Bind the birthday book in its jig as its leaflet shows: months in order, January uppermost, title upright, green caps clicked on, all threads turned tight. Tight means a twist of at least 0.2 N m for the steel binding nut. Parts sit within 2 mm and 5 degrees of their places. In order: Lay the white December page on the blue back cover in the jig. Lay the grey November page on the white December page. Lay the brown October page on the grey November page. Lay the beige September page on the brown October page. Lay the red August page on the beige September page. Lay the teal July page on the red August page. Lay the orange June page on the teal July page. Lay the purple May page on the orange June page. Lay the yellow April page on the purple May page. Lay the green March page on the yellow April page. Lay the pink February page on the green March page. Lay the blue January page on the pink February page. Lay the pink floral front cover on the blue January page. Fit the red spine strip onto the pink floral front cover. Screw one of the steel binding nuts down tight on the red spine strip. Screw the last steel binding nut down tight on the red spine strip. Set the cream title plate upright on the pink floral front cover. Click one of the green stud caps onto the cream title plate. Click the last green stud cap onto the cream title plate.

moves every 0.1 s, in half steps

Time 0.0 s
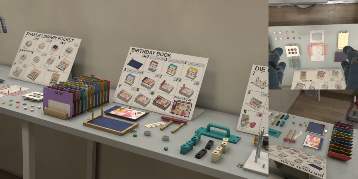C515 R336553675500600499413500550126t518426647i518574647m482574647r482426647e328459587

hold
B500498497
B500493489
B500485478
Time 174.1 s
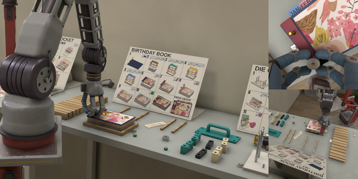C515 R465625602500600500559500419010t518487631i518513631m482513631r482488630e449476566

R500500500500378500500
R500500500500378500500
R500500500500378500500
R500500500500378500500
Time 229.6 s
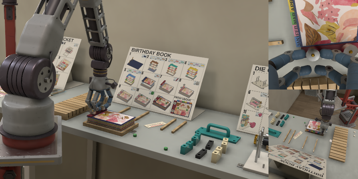C515 R469624620500600500444500417026t518478631i518520631m482509631r482489631e450482574

Rm500495500r500505500
Rm500496500r500505500
Rt500502500i500499500m500499500r500502500
Rt500511496i500487494m500489493r500510493
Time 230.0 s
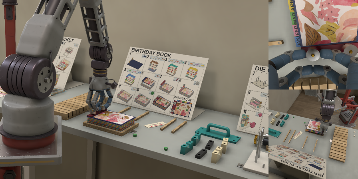C515 R469624620500600500444500417024t518480631i518520631m482506631r482493631e450482574

Rt500518490i500477486m500479483r500520484
Rt500521486i500471479m500473476r500526477
Rt500520487i500472480m500474477r500526478
Rt500520488i500472481m500474479r500526479
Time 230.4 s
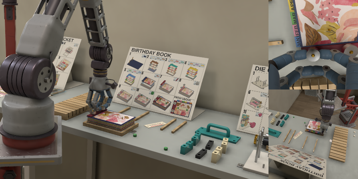C515 R469625620500600500444500417018t518483630i518517629m482504629r482494629e450482574

hold
R500498500
R500498500500502500500
hold
R500498500500502500500
hold
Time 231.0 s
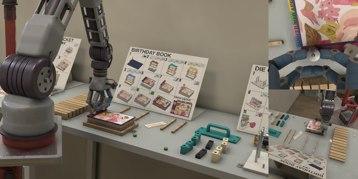C515 R469624620500600500443500418018t519484630i518517630m482504630r482494629e450482574

R500498500500502500500
hold
R500498500500502500500
hold
R500500500499504498500
R501500502499516498500
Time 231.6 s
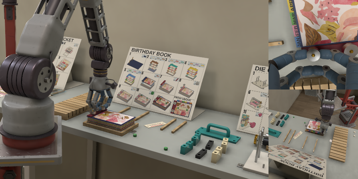C515 R469624620500600500442500419018t519484630i518517630m482504630r482494629e450482574

R503498505500538500500
R506498506501554502500
R506498506500560500500
R508500504498562501500
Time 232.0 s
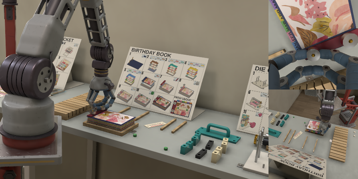C515 R471624621500600500418500443018t519484630i518517630m482504630r482494629e451482574

R508500504498562501500
R507498503500548500500
R503498501500524500500
hold
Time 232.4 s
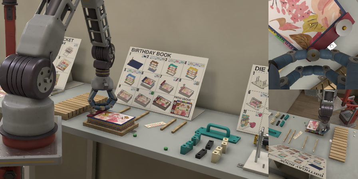C515 R472624622500600500404500472018t518484630i518517630m482504630r482494629e451483575

hold
hold
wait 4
R503498501500528500500
R507498500500556500500
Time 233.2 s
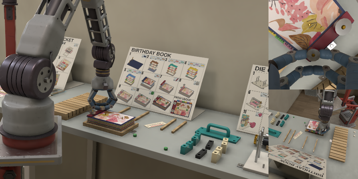C515 R472624622500600500404500474018t518484630i518517630m482504630r482494629e452483575

R510498500500568500500
R509498499500564500500
R506498498500540500500t500520486i500471481
R502498499500516500500
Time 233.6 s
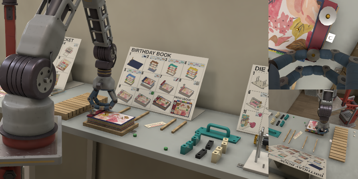C515 R474624622500600500402500519018t518483630i518518630m482504630r482494629e452483575

R500498500
hold
R501498502498508501500
R504498499498534501500
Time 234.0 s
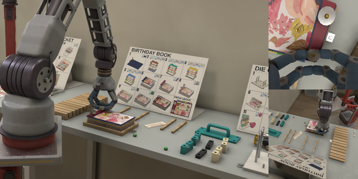C515 R474624621500600500402500520018t518483631i518518630m482504630r482494629e453483575

R509498499500556500500
R507498503502544499500
Rt500512495i500481489m500472477r500529478
Rm500471477
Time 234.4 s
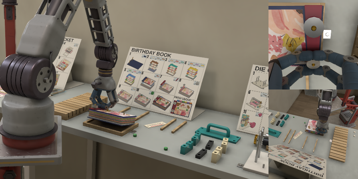C515 R475624620500600499412500547000t518494624i518505624m482504630r482494630e453483574

Ri500482489m500471476r500529477
R504502507502502499500t500512494i500481488m500470475r500530476
R504504507500512500500t500513493i500481487m500470474
R506504506500520500500r500531475
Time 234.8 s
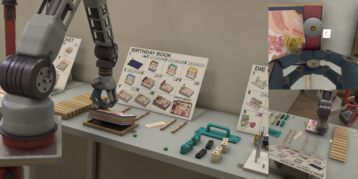C515 R475623620500600499413500550000t518494626i518505626m482504631r482495631e453483574

R506506506502516499500t500513492r500531474
Ri500480485
hold
hold
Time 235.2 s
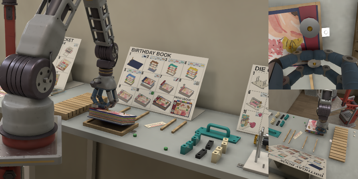C515 R475623620500600500417500556000t518495626i518505626m482504632r482495631e453482574

R505506504500528500500
R508506502500550500500
R509506503503540501500
Rm500473475r500528475
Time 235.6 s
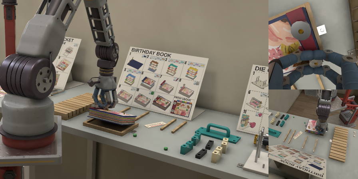C515 R476623620500600500432500574000t518495626i518505626m482504632r482495631e453482573

hold
hold
R509508503502528499500
R510508500502552499500
